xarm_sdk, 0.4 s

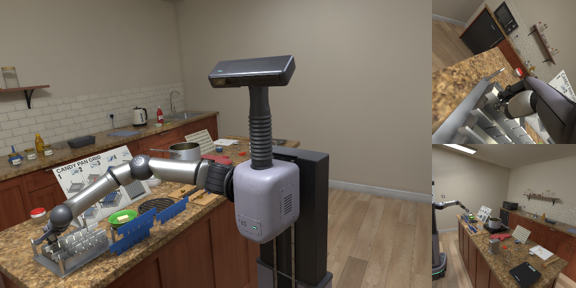R 502 -612 74, -5 -21 -98, 12 -97 21, 0, tips 13 33 104, 21 42 105, 6 43 105, -8 36 47. Base. Camera 719 507 657, -67 -70 -26, -71 70 -8
arm.set_servo_cartesian([501.7, -612.3, 73.8, 168.1, 4.0, 6.1])
arm.set_gripper_position(0)
arm.move_thumb(13.3, 32.9, 103.5)
arm.move_index(20.6, 42.0, 105.2)
arm.move_middle(5.6, 42.5, 104.9)
arm.move_ring(-8.2, 35.9, 46.9)
base.move(0.0, 0.0, 0.0)

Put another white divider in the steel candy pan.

arm.set_servo_cartesian([501.7, -612.5, 67.2, 168.1, 4.1, 6.2])
arm.move_thumb(19.6, 62.0, 87.5)
arm.move_index(15.0, 27.0, 97.9)
arm.move_middle(3.0, 26.4, 93.8)
arm.move_ring(-8.2, 35.9, 46.8)
base.move(-0.1, 0.0, 0.0)
